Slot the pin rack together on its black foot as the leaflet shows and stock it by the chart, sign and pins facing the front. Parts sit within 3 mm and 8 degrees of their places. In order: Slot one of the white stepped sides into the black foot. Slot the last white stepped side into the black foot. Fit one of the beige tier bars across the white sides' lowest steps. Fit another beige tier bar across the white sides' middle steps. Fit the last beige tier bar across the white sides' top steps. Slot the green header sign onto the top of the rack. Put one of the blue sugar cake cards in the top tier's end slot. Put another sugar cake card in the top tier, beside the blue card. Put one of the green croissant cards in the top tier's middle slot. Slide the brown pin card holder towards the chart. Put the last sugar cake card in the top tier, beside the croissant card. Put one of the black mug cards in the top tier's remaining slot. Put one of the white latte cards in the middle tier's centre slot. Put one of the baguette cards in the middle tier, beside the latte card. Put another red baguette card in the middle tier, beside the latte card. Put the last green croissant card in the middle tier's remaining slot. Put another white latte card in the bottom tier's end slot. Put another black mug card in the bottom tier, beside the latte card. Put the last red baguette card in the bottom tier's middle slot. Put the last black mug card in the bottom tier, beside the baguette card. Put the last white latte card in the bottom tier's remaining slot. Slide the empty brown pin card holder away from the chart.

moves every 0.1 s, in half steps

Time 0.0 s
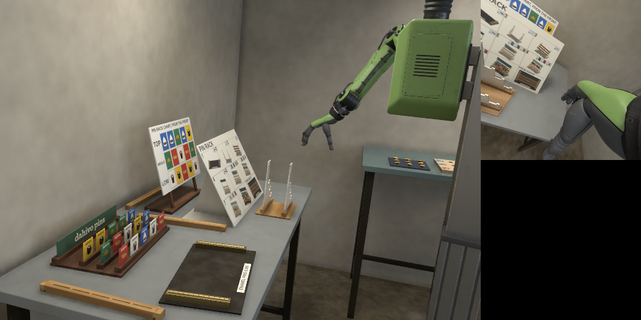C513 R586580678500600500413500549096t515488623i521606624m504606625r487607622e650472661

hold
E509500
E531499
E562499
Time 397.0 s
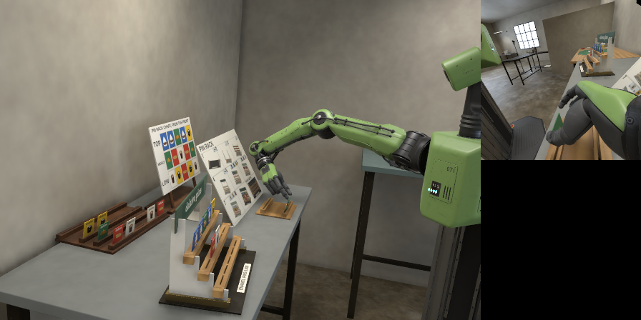C513 R552617625562574474471491405030t520513624i520581626m505535576r491533567e583552637

R500474500
R500490500
hold
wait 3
Rt499514500i501488500
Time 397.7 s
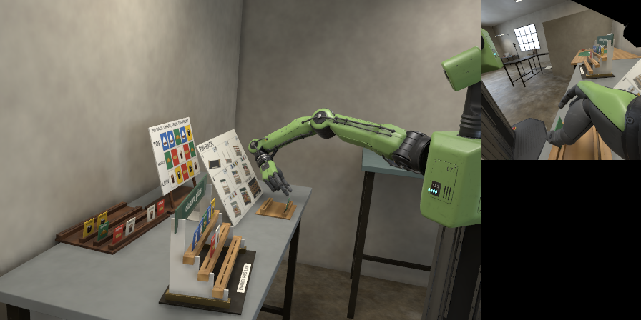C513 R552615625564573474471491405030t520513624i520581626m505535576r491533567e583551637

Rt498521501
Rt499521500i500489500
Rt500516499
Rt501509499
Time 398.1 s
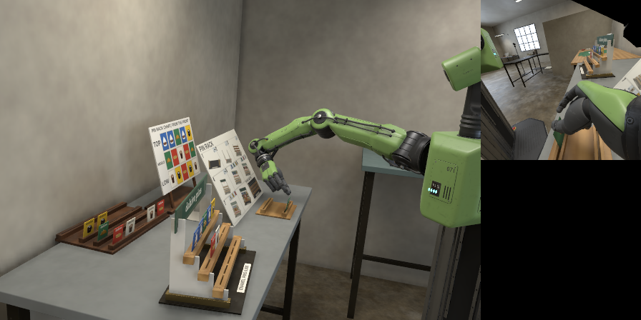C513 R552615625564573474471491405000t519536625i521568626m505535576r491533567e583551637

hold
hold
hold
hold
B499500499
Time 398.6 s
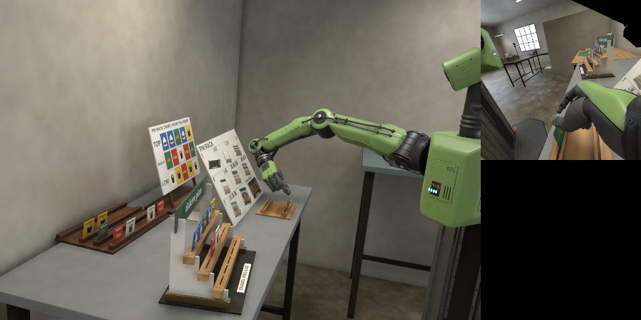C513 R552615625564573474471491405000t520541624i521567626m505535576r491533567e583551637

B492500491
B479500477
R506498504 B465501460
B454502446
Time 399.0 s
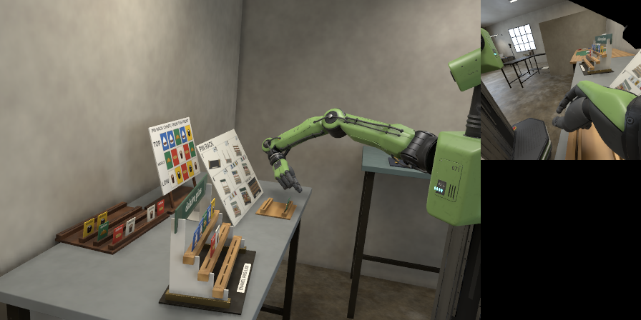C513 R568615638562572469463491407000t520541624i521567626m505535576r491533567e596551645

B445503438
R503498501 B441504435
B442504435
B447503441
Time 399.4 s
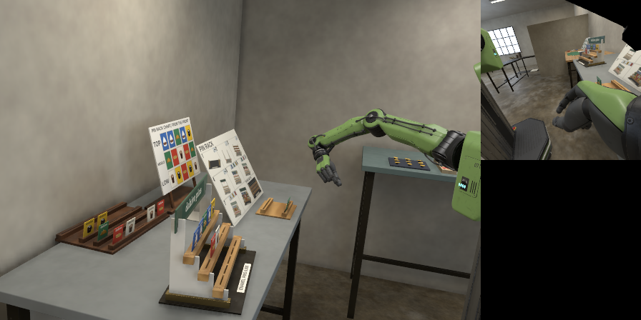C513 R614615666554573457446491417000t520541624i521567626m505535576r491533567e641552666

B455502452
B467502465
B481501479
R493502496 B492501497
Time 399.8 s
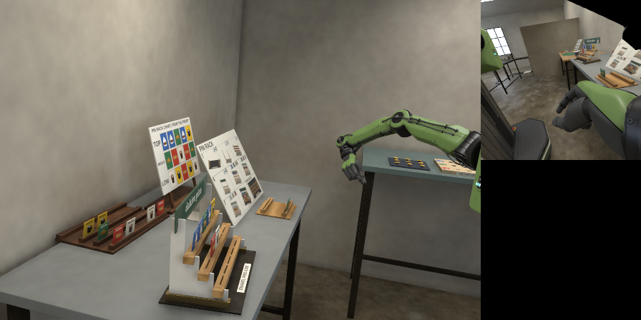C513 R637615675549573452438491422000t520541624i521567626m505535576r491533567e670552675

R490502496 B491501514
B481500530
R503498497 B470499545
B461499556
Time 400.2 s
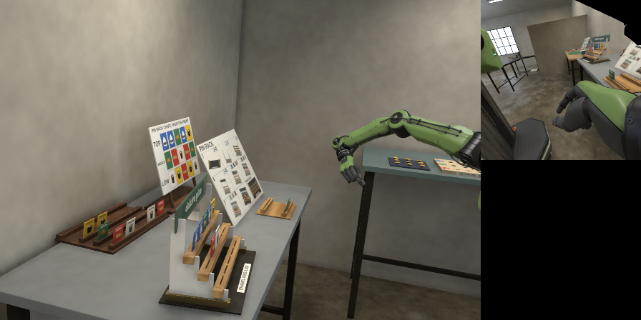C513 R634615667554573457446491416000t520541624i521567626m505535576r491533567e668551671

R500498497 B454498564
B450497571
B449497574
B450497571
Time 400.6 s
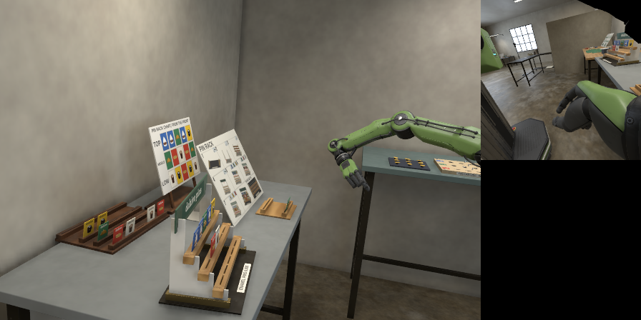C513 R634615650562573470465491407000t520541624i521567626m505535576r491533567e666551661

B454497565
B460498556
B469499544
R498500501 B479499530
